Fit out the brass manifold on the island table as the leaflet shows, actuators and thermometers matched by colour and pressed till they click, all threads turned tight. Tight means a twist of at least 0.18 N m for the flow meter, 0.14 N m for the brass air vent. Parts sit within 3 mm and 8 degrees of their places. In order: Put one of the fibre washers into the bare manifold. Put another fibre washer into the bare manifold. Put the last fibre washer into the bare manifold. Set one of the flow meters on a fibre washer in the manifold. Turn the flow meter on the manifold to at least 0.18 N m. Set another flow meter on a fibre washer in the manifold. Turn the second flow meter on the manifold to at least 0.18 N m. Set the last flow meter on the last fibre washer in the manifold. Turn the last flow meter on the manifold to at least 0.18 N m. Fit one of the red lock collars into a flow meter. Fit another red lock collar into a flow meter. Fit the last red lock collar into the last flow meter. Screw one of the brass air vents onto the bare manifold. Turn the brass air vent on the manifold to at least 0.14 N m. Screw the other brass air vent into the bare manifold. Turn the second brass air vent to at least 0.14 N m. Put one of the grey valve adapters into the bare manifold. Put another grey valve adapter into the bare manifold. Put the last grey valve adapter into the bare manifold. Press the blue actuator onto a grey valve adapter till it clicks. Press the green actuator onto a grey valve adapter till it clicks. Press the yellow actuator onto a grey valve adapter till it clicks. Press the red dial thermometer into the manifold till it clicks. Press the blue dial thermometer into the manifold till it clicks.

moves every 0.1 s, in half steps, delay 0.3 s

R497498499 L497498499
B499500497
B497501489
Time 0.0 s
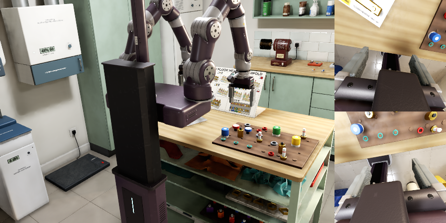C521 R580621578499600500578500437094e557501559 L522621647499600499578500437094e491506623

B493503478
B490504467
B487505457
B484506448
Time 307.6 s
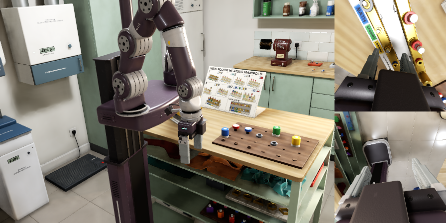C521 R512621465499600500451500413094e490501484 L508643706500600507599501486049e508530658

L575494420496528500500
L576502422497528499500
L577508424496528498500
L580512424497528499500
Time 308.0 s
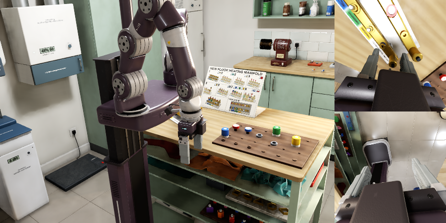C521 R512621465499600500451500413094e490501484 L523640688501600505595501468049e518522649

L581516426497528499500
L581520426497530499500
L581522429497530499500
L581522429497528499500
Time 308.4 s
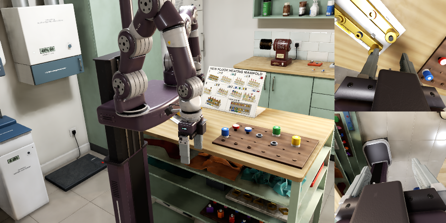C521 R512621465499600500451500413094e490501484 L542642670501600504584501447049e530521643

L581524429497528499500
L581524429497528499500
L581524429497528499500
L583522429499528498500
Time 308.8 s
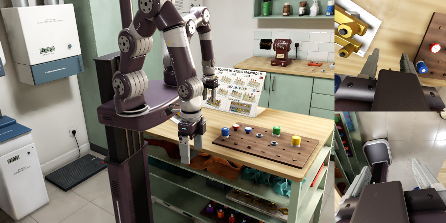C521 R512621465499600500451500413094e490501484 L557647657501600503573501432049e543524636

L581524429499526498500
L581524429497526499500
L582522431497526499500
L581522429499524498500
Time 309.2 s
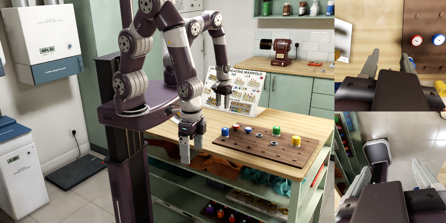C521 R512621465499600500451500413094e490501484 L575652643500600502558501418049e557529627

L581524429498522497500
L579526430496522498500
L577528431497520499500
L577534434499518498500
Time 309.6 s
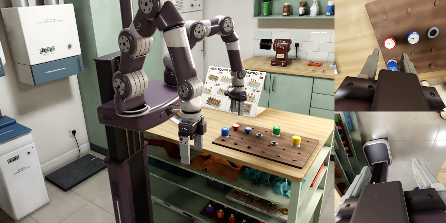C521 R512621465499600500451500413094e490501484 L592657628500600501542501409049e568536616

L568542439499516498500
L548544456499512498500
L526540477499508498500
L511524491
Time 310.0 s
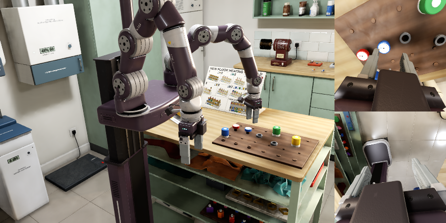C521 R512621465499600500451500413094e490500484 L608665614500600501529501404049e577547606

L501508497499502498500
hold
hold
L499498498
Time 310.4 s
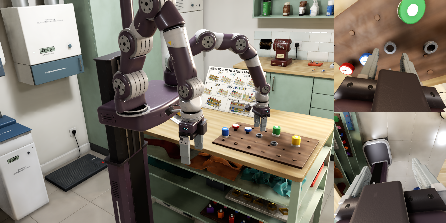C521 R512621465499600500451500413094e490500484 L614672609499600500524500403049e579554604

hold
L498498501
L497498502
hold
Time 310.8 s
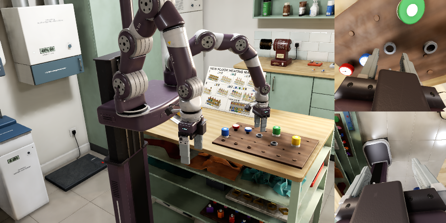C521 R512621465499600500451500413094e490500484 L614672609500600500524500403049e579554604

hold
hold
L497508499
L497520499
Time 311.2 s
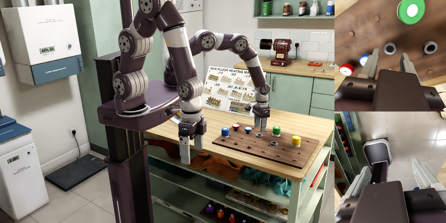C521 R512621465499600500451500413094e490500484 L614672609500600500524500403049e579554604

L497528499
L497530499
L497528499
L497522499
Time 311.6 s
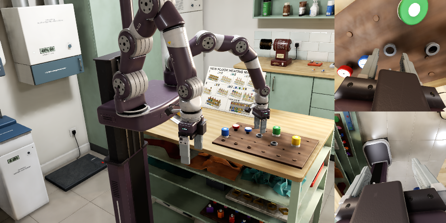C521 R512621465499600500451500413094e490500484 L614676609500600500524500403049e580557604

L497514499
L498508501
L500502500
hold
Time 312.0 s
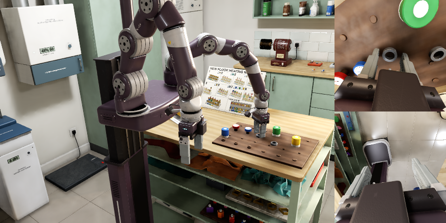C521 R512621465499600500451500413094e490500484 L613681609499600500524500403049e580562604

hold
L497498499500500500460
L497498499500500500460
L497498499500500500465
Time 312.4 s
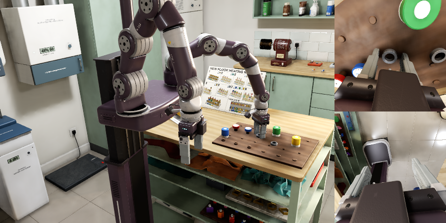C521 R512621465499600500451500413094e490500484 L613682609500600500524500403049e580563604

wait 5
L497498502
hold
hold
hold
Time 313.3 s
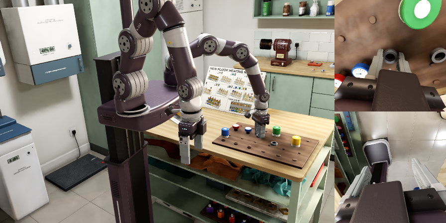C521 R512621465499600500451500413094e490500484 L613682609500600500524500403032e580563604

L496476500
L493454504500496500500
L478434518500490500500
L458426535500486500500
L442430550500484500500
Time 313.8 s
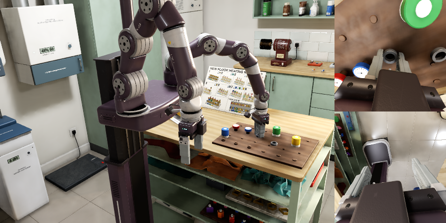C521 R512621465499600500451500413094e490500484 L613679610500600500524500403032e580558605

L432444561501480502500
L428458566499478503500
L426464570499478503500
L424468571501476502500
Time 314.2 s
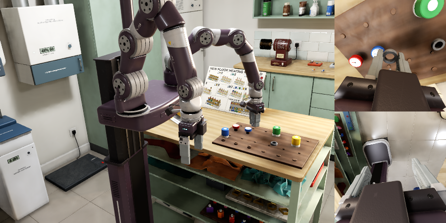C521 R512621465499600501451500413094e490500484 L602663620501600500536500407032e573543612

L422468572501474502500
L419470571501474502500
L421468570501474502500
L421468570501472502500
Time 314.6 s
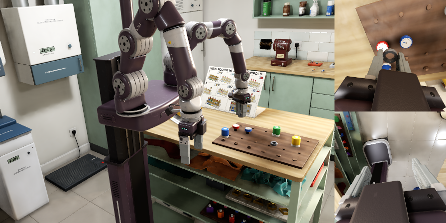C521 R512621465499600501451500413094e490501484 L589657633501600499550499414032e563534623

L421470570501472502500
L419470571501470502500
L419468571501470502500
L422468572501472502500
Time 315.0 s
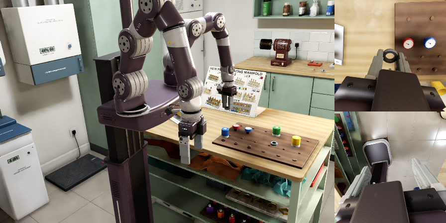C521 R512621465499600501451500413094e490501484 L570650650501600500568499427032e551527633

L421470570501472502500
L421472570501470502500
L419476571501470502500
L420482573502470503500
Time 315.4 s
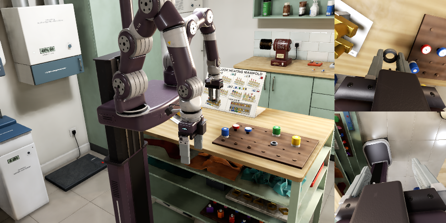C521 R512621465499600501451500413094e490501484 L556644663501600499581499441032e537523640

L419486574502472503500
L418492572499472503500
L419498574501472502500
L420508573501474502500
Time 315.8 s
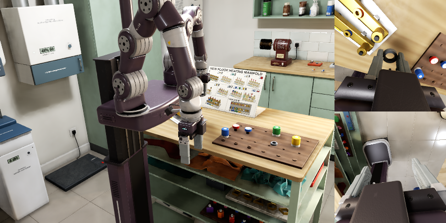C521 R512621465499600501451500413094e490501483 L538640680501600500593499463032e525522647

L421514570501474502500
L423524569501474502500
L423532569503476501500
L425538568503478501500
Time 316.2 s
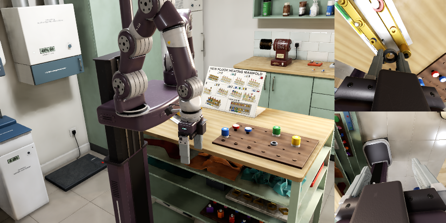C521 R512621465499600501451500413094e490501483 L521641696501600499598499482032e515528655

L425542565503480501500
L429546563501480502500
L435548559501482502500
L453546541504488502500
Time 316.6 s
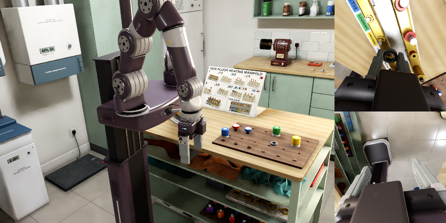C521 R512621465500600501451500413094e490501484 L507648709501600499600499497032e505541664

L472538522
L489522509503498501500
hold
hold
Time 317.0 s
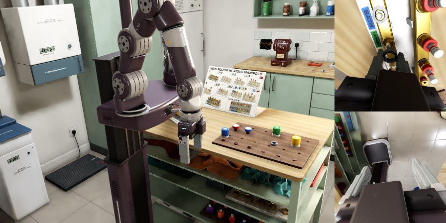C521 R511621465500600500451500413094e490501483 L496658720500600499600500508032e500555669

hold
hold
L499498498
hold
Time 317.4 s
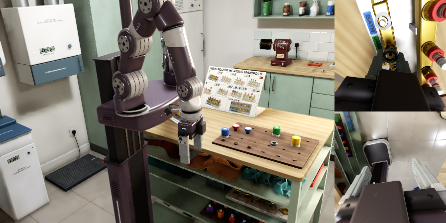C521 R512621465500600500451500413094e490501483 L495660720500600500600500508032e499556669

L501498497
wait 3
L501498497
hold
L502498496
hold
hold
L499502498
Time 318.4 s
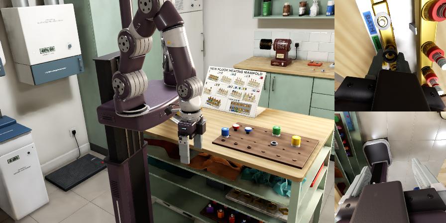C521 R512621465500600500451500413094e490501484 L495660720500600500600500508032e500556669

L499504498
L499504498
L501502497
L501502497
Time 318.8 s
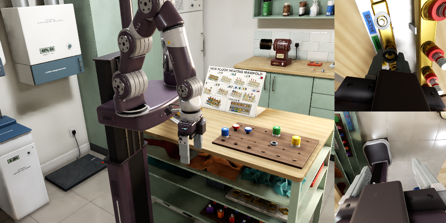C521 R512621465500600500451500413094e490501484 L495661720500600500600500508032e500557669

L501504497
L499506498
L499508498
L501508497
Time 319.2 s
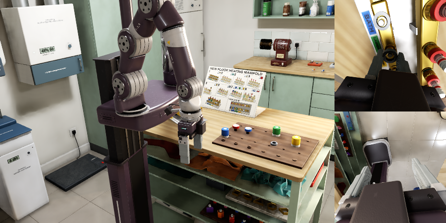C521 R512621465500600500451500413094e490501484 L495662720500600500600500508032e500558669

L501508497
L501508497
L499508498
L499508498
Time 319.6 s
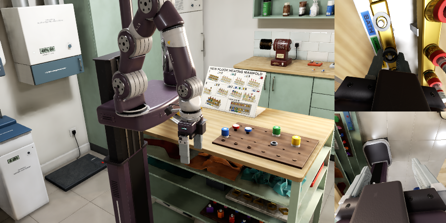C521 R512621465500600500451500413094e490501484 L495664720500600500600500508032e500560670

L501508497
L501508497
L501506497
hold
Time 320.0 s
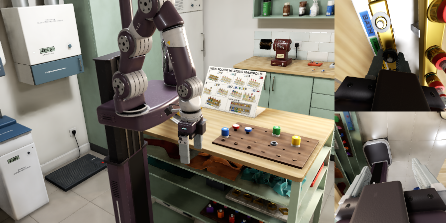C521 R512621465500600500451500413094e490501484 L495667720500600500600500508032e500562670

hold
L499498498500500500514
hold
L499496498
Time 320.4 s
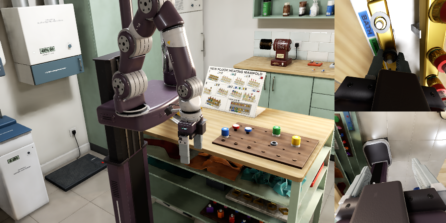C521 R512621465500600500451500413094e490501484 L495667720500600500600500508032e500562670

hold
hold
L501496497
hold
